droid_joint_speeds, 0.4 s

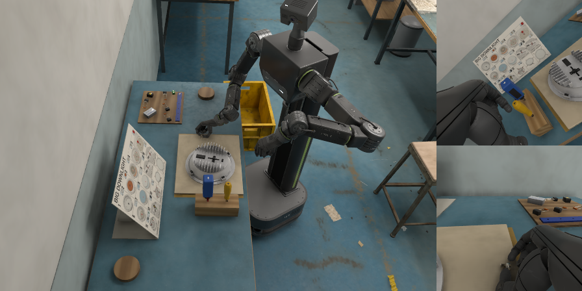R joints 1 28 -49 111 -34 -76 130, 437 -137 0, 55 28 -79, 53 -85 6, 6, tips 14 26 91, 15 53 92, 5 36 63, -8 34 56, -18 33 50. L joints 131 93 -117 127 90 -66 11, 419 328 321, 0 0 -100, -91 42 0, 25, tips 13 -13 105, 13 -65 105, 5 -36 63, -8 -34 55, -18 -33 50. Torso joints 787. Base. Camera 1116 1035 1410, -38 -56 -74, -86 51 5

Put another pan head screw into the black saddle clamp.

[-0.11, -0.10, 0.16, 0.00, -0.07, 0.09, -0.12, 0.91, 0.000, 0.000, 0.000, 0.000, 0.000, 0.000, 0.000, 0.000, 0.000, 0.000, 0.000, 0.000, 0.000, 0.000, 0.000, 0.00, 0.00, 0.00, 0.00, 0.00, 0.00, 0.00, 0.68, 0.000, 0.000, 0.000, 0.000, 0.000, 0.000, 0.000, 0.000, 0.000, 0.000, 0.000, 0.000, 0.000, 0.000, 0.000, 0.000, 0.000, 0.000, 0.000]
